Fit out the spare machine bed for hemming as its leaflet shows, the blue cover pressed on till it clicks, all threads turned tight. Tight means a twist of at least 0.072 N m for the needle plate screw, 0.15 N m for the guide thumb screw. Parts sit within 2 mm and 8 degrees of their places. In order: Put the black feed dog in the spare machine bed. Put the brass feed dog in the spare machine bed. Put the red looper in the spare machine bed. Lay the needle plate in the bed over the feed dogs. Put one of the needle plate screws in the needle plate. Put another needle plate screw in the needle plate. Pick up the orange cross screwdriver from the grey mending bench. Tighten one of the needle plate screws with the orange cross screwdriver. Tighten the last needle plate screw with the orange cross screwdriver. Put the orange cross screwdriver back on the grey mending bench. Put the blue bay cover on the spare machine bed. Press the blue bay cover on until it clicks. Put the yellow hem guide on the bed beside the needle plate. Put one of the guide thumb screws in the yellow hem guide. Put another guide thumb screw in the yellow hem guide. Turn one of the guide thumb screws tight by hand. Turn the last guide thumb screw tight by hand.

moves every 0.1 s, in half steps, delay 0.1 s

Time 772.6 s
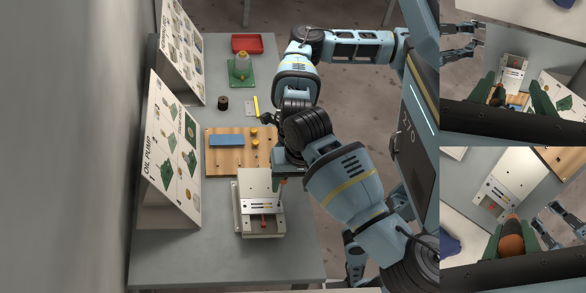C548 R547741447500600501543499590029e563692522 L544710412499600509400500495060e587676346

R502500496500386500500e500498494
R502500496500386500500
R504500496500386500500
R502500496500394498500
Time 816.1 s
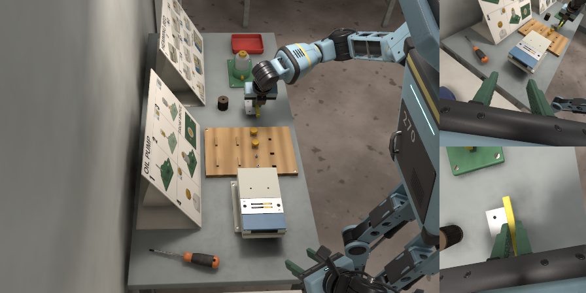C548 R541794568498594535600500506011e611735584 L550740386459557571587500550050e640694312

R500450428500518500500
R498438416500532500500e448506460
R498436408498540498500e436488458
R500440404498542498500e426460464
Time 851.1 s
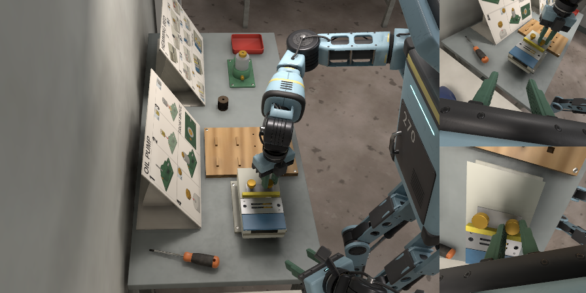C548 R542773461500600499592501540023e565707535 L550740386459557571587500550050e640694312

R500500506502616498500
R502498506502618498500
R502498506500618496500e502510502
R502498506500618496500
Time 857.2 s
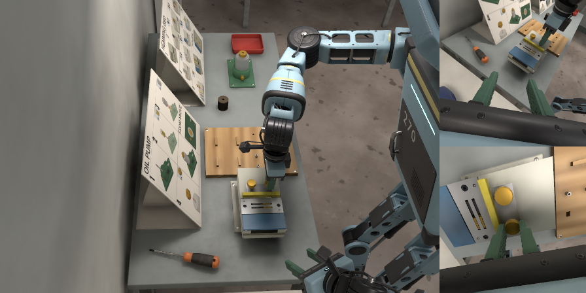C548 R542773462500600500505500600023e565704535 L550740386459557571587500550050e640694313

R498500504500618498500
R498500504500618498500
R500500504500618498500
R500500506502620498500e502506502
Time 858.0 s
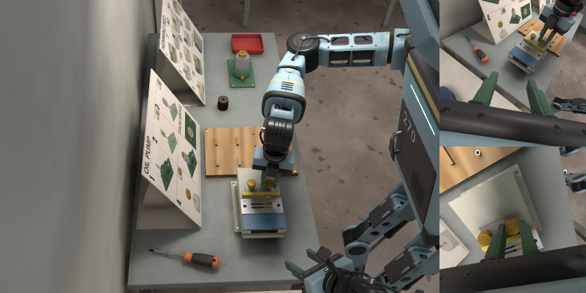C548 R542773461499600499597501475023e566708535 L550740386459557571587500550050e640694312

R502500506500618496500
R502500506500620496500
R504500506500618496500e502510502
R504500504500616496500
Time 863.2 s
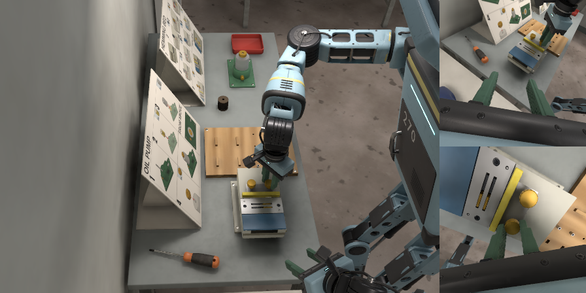C548 R542773462500600500433500574024e565702535 L550740386459557571587500550050e640694313

hold
R500500500500522500500
R500500500500570498500
R500500500500604498500
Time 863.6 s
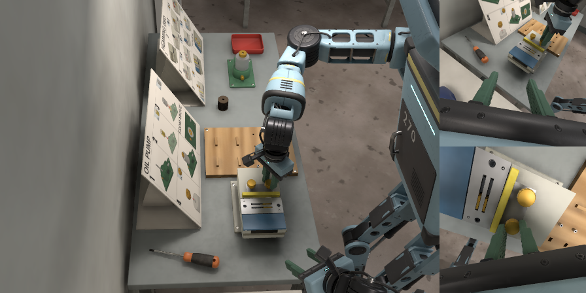C548 R542773462500600500443500582023e565702535 L550740386459557571587500550050e640694313

R498500500500616498500e500504502
R498500502500618498500
R498500502500618500500
R498500504500616500500e502506504
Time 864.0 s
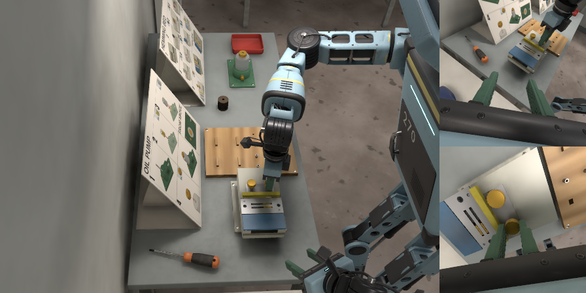C548 R542773461500600500527500596023e565704535 L550740386459557571587500550050e640695312

R498500504500618500500
R498500504500618498500
R498500506500618498500e502506504
R500500506500618498500
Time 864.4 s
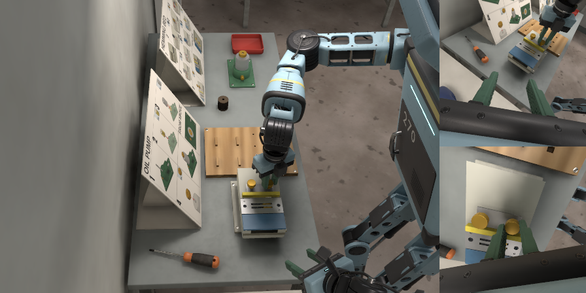C548 R542773461500600499591501541023e565706535 L550740386459557571587500550050e640694312

R500500506502620498500
R500500506502618498500
R502500506500616498500e502508502
R502500506500616496500
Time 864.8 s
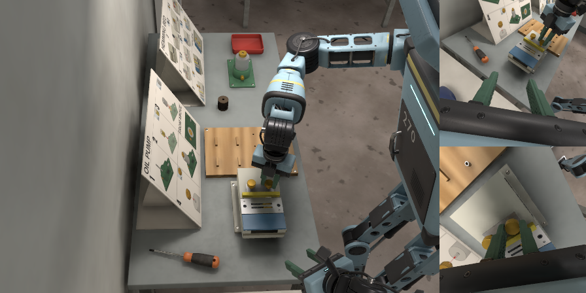C548 R542773461499600500589501454023e566708535 L550740386459557571587500550050e640694312

R502500506500618496500
R504500506500618496500
R504500506500618496500e502510502
R504500504500618496500
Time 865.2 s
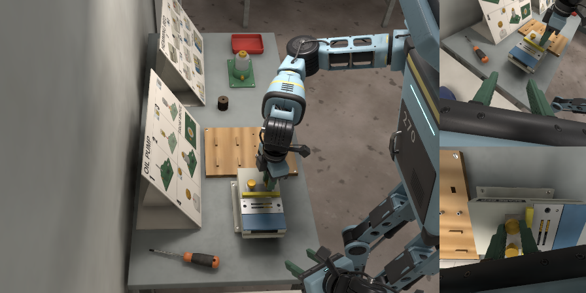C548 R542773461499600500521500402023e566711535 L550740386459557571587500550050e640694313

R504500504500618498500
R504498504500618498500
R504498502498616498500e504512502
R504498502498618498500
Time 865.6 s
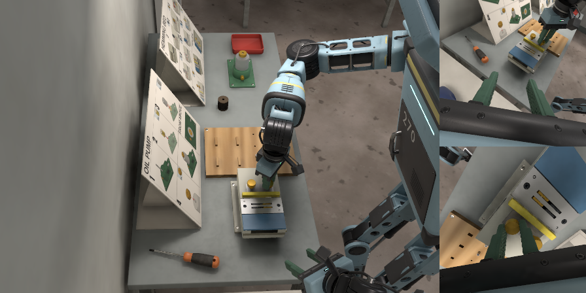C548 R542773462499600501436500423023e567715535 L550740386459557571587500550050e640694313

R502498502498616498500
R502498502500596498500
R502498502500548498500
R500498500500514500500
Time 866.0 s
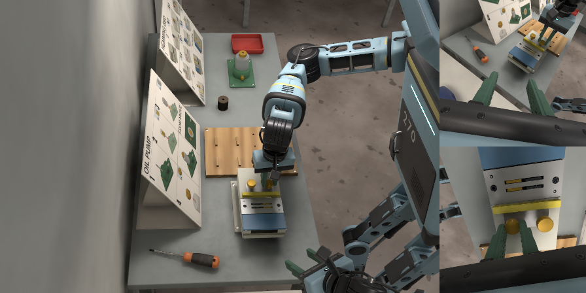C548 R542773462500600500401500483023e568718535 L550740386459557571587500550050e640694313

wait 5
R500496500
hold
hold
R500496500500500500510
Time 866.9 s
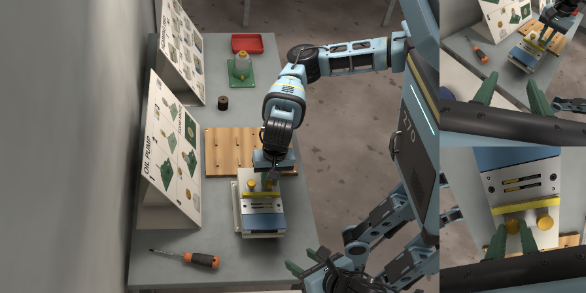C548 R542773462500600500401500489023e568718535 L550740386459557571587500550050e640694313

hold
hold
hold
R500502500500478500500e496490500
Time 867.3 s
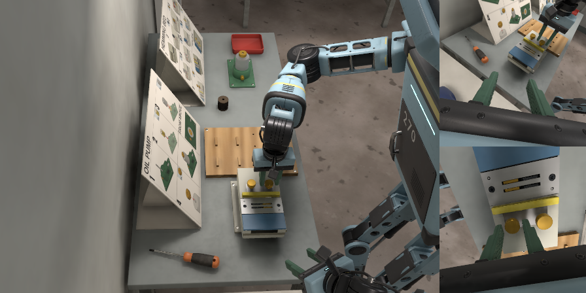C548 R542773462500600500401500489033e568718535 L550740386459557571587500550050e640694313

R500502500500432500500
R500500500500396500500
R502500500502384500500e496482500
R500500500500382502500
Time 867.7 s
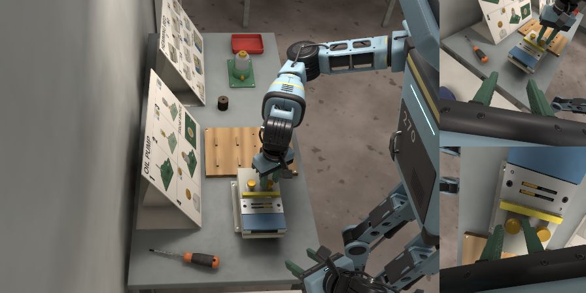C548 R542773462500600500421500438033e567716535 L550740386459557571587500550050e640694313

R500500500500382502500
R500502502500382500500e496482502
R500498500500382500500
R500498500500384502500
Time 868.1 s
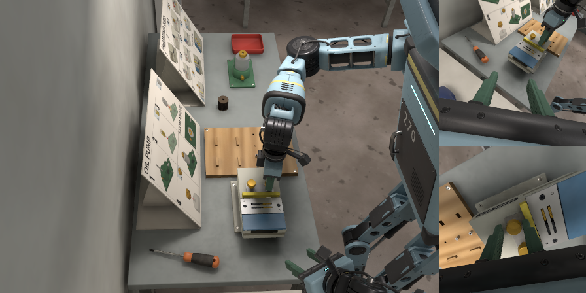C548 R542773462500600500499500400033e567712536 L550740386459557571587500550050e640694313

R502500498500382502500
R500500500502382502500e496482498
R500500500502382502500
R500500500500382500500
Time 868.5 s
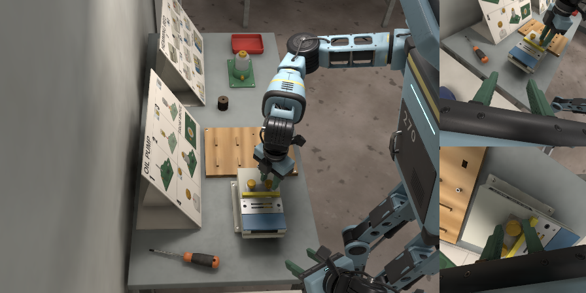C548 R542773462499600500577501437033e566709536 L550740386459557571587500550050e640694313

R500502500500384500500e496488500
R500500500500384502500
R500498498500382502500
R500498500500382502500
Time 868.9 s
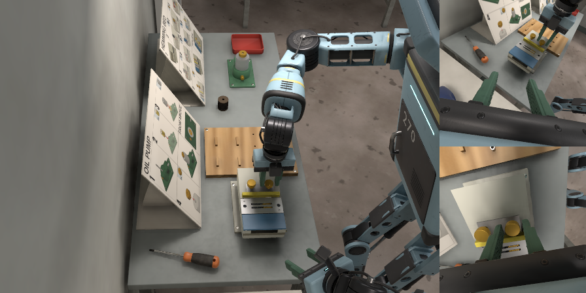C548 R542773462500600500598501520033e565707536 L550740386459557571587500550050e640695313

R500502500500384502500e498488498
R500502500502384502500
R500500500502382502500
R500500500500382500500
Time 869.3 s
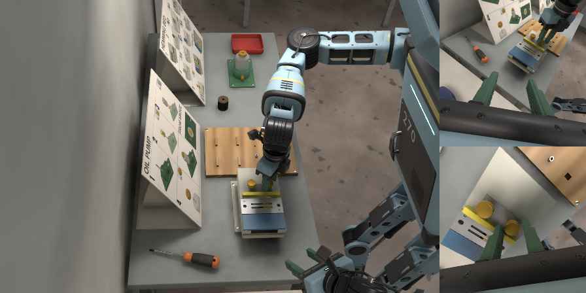C548 R542773462499600500556501583033e565704535 L550740386459557571587500550050e640694312

R500500500500384500500e498488498
R500500500500384502500
R500500500500382502500
R500500500500404500500
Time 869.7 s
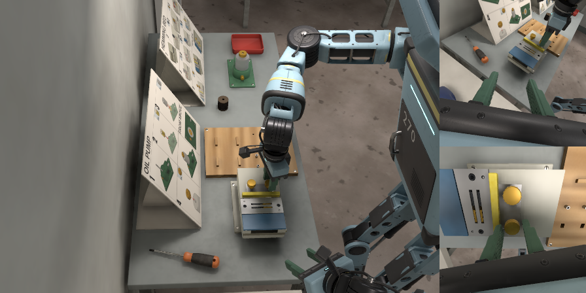C548 R542773462500600500460500592033e565703535 L550740386459557571587500550050e640694313

R500498500500452500500
hold
hold
R500500500500500500500
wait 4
R500502500
hold
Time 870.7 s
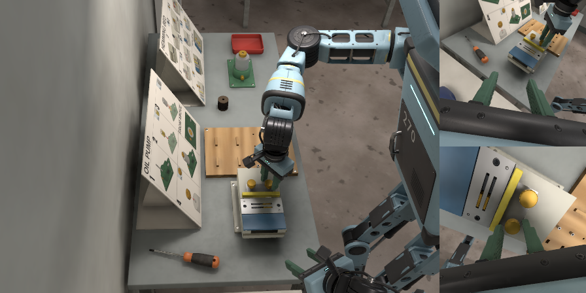C548 R542773462500600500433500574033e565703535 L550740386459557571587500550050e640694312

R500502500
hold
hold
R500500500500500500467
hold
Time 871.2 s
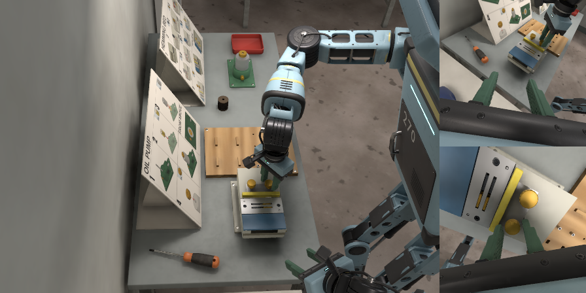C548 R542773462500600500433500574033e565703535 L550740386459557571587500550050e640694312

hold
hold
R500500500500506500500
R500500500500544500500e500496500
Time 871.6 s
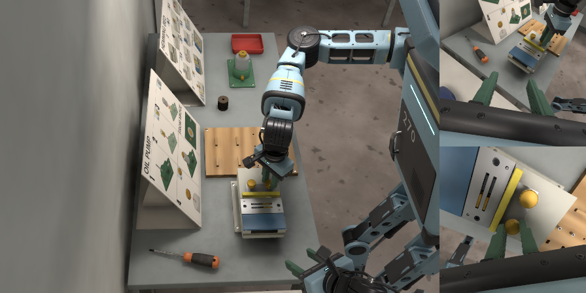C548 R542773462500600500433500574023e565703535 L550740386459557571587500550050e640694312

R500500500500590500500
R500500500500614498500
R500500502500616498500e502506502
R500500502500618498500
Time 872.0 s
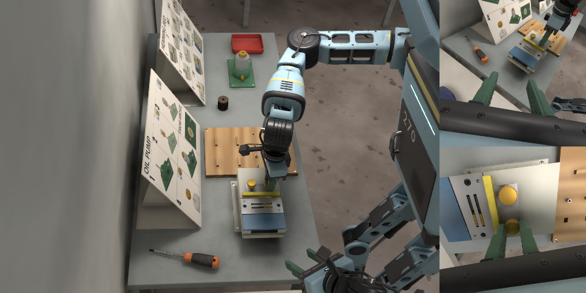C548 R542773462500600500493500600023e565704535 L550740386459557571587500550050e640694312

R498500502500618500500
R498500504500618500500e500506504
R500500504500620498500
R500500504500620498500
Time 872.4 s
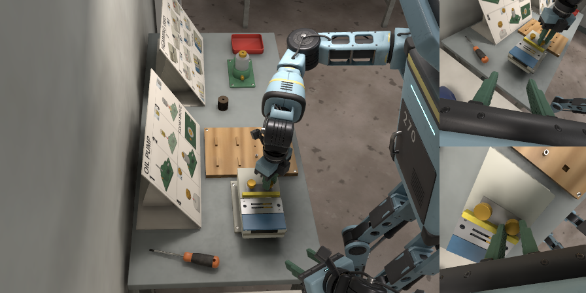C548 R542773461500600500573500568023e565705535 L550740386459557571587500550050e640694313

R500500506500618498500e502506502
R500500506500618498500
R500500506502616498500
R502498506502618498500
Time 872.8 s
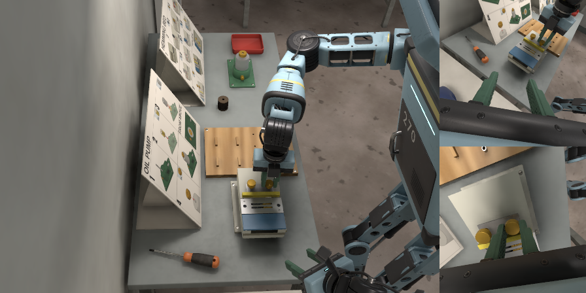C548 R542773461499600499599501486023e565707535 L550740386459557571587500550050e640694312

R502498506500618496500e502508502
R502498506500618496500
R504498506500616498500
R504498506500616498500
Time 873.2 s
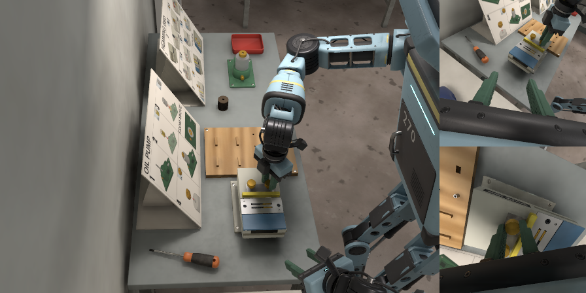C548 R542773461499600500551500414023e566710535 L550740386459557571587500550050e640694313

R504498504500618496500e502510500
R504498504500618496500
R504498504500618496500
R504498504498618498500
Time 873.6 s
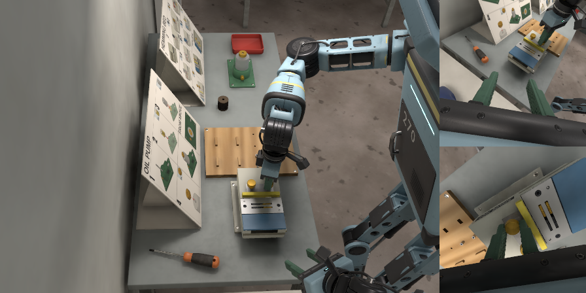C548 R542773462499600501466500406023e567713535 L550740386459557571587500550050e640694313

R500500500500456502500e498492500
hold
hold
hold
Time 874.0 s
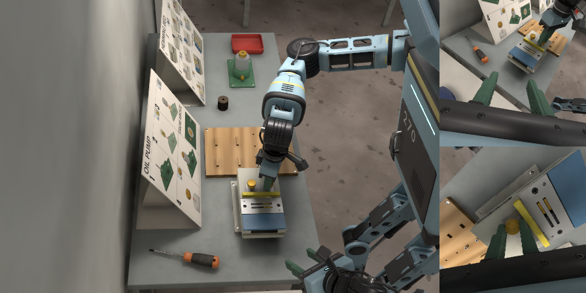C548 R542773462499600500473500404023e567713535 L550740386459557571587500550050e640694313

hold
R500500502502524500500
R500500502500550498500
R500500500500560498500
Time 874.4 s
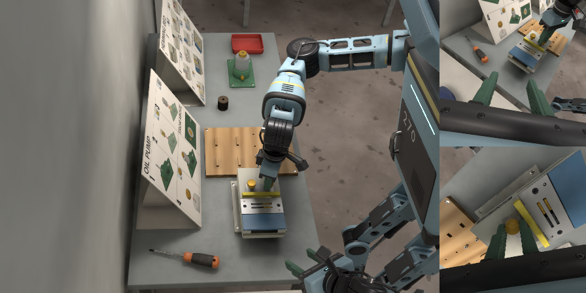C548 R542773462499600500462500407023e567713535 L550740386459557571587500550050e640694313

R500500500500556500500
R500500500500536500500
hold
R500500500500504500500
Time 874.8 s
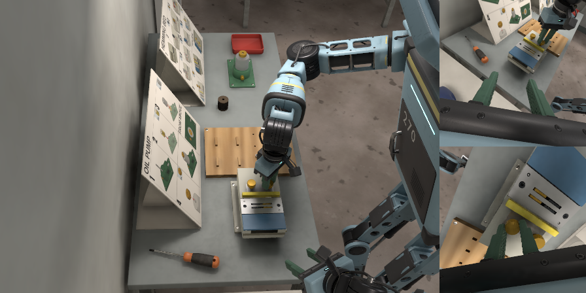C548 R542773462500600501435500424023e567715535 L550740386459557571587500550050e640694313

hold
R500500500500502500513
hold
hold
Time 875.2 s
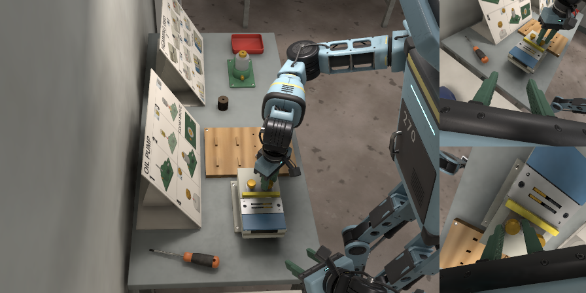C548 R542773462500600501435500424036e567715535 L550740386459557571587500550050e640694313

hold
R500498500
R500488500
R500476500
R498478500
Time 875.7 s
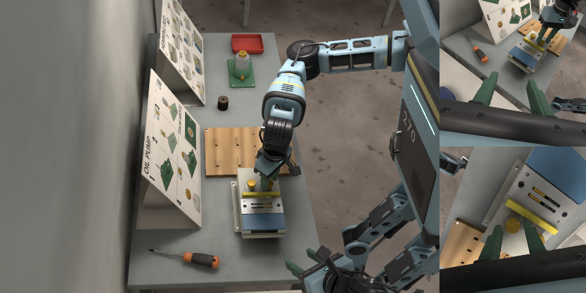C548 R542771462499600501434500425036e567715535 L550740386459557571587500550050e640694313

R494488500500492500500
R492492500500452500500e496482500
R492492498500408500500e494476500
R492492500500390502500e496480500
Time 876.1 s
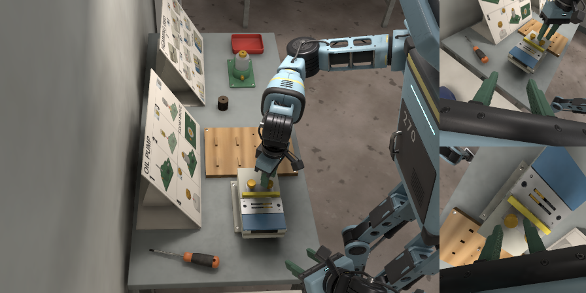C548 R541768462499600501455500411036e566712535 L550740386459557571587500550050e640694313

R492492500500388502500e496484500
R488490500500390500500e496482498
R486494498500390500500e496484494
R484494498500390502500
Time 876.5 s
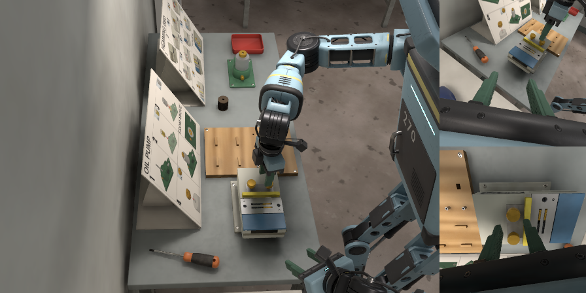C548 R538767462500600500537500407036e565708535 L550740386459557571587500550050e640694313

R482494500502388502500
R482496498502390500500
R482498498500392500500
R482500498500392502500e496488492
